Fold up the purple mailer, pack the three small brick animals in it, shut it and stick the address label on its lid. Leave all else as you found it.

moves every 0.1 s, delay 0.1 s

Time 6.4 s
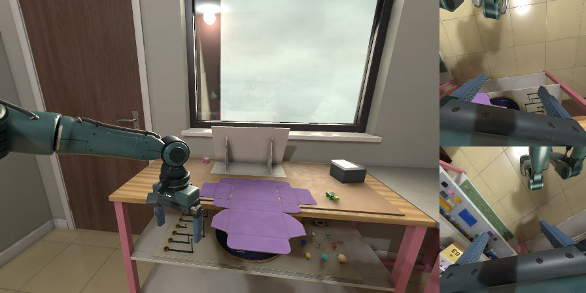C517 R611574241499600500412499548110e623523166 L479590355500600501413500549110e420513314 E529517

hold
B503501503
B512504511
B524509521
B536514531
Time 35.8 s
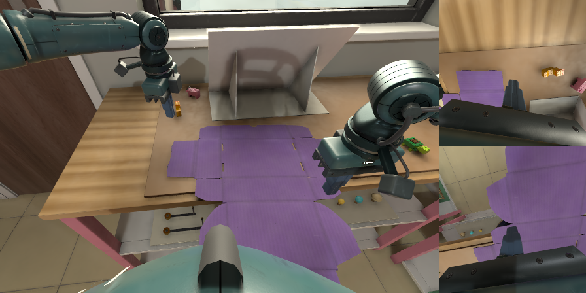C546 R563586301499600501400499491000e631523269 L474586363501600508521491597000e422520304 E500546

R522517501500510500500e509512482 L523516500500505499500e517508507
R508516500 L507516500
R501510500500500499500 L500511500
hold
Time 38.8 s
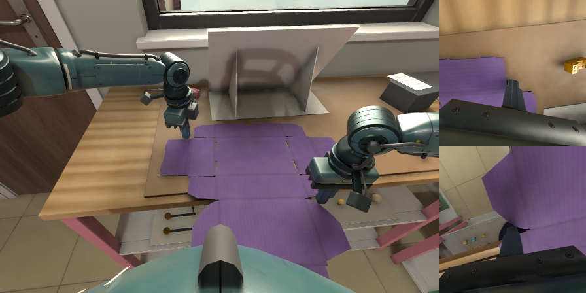C546 R563605307500600500400500498000e630529273 L479605362502600508522492597000e426529307 E500546

R467499494500487500500 L469500495499493500500
R467500488500486500500 L472500495500494500500
R467500487500486500500 L475500497500494500500
R472500492500489500500 L480500500499495500500
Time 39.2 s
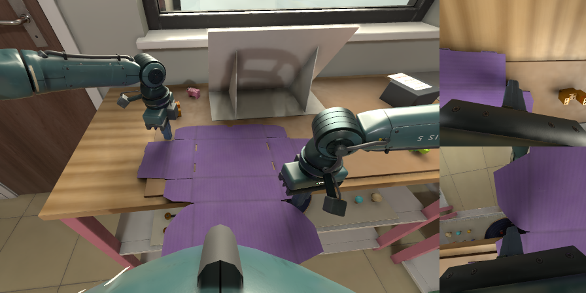C546 R548605304500600500403500477000e620527286 L465605360501600507512493599000e416528304 E500546

R482500496500493501500 L484500503499497501500
R498500496500496501500 L488500506500498501500
R512498493e511496489 L491498507
R513490494 L494490506e500494499
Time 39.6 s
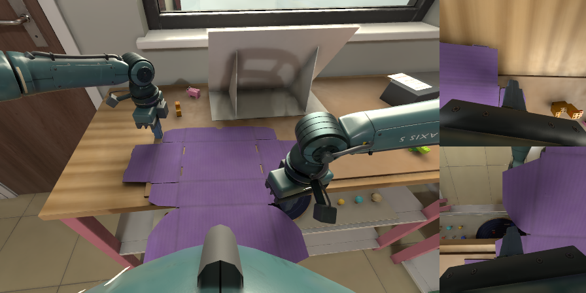C546 R544605301500600500405500468000e614527291 L459605362500600506508494599000e413529302 E500546

R507482497 L497481503e500488498
R503476499 L499475501
R501474499 L500475500
R500484500 L500484500
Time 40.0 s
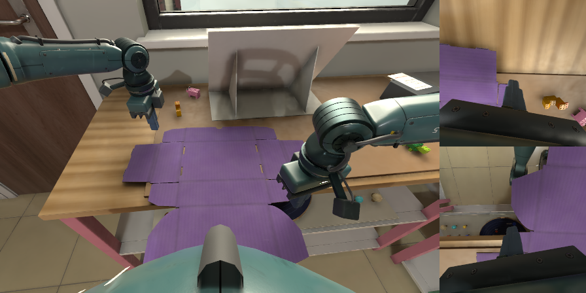C546 R547596300499600501405500468000e619523286 L457596363500600507508493599000e413525301 E500546

R500495500
hold
hold
R501500498498503506540 L510501500500500498500
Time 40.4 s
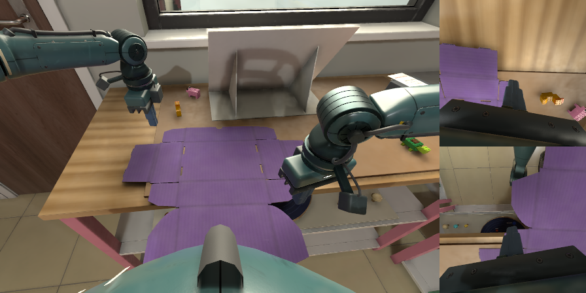C546 R547594300500600500405500468000e619521285 L457594363500600506508494599000e412523301 E500546

R501499495495506513540 L522502499499499496500
R502498491492508520540 L534502498498497494500
R503498488490511524540 L542503498498496492500e518503509
R503497487489512527540 L546504498498497491500
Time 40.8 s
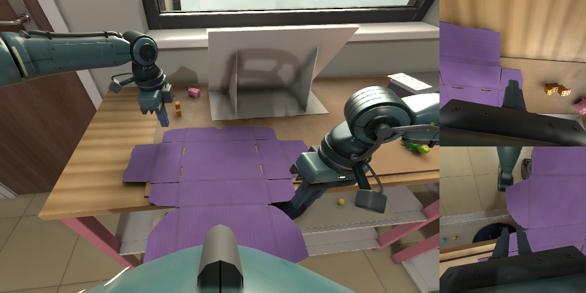C546 R547593297477597492405476479021e627526276 L468594363507600505504495600000e416525303 E500546

R503496488489512528540 L546504498498497492500
R503496489490512526540 L545504498497496492500
R503500489490511524536 L545503498498496491500e521507508
R502516489493507517500 L537503499498497493500
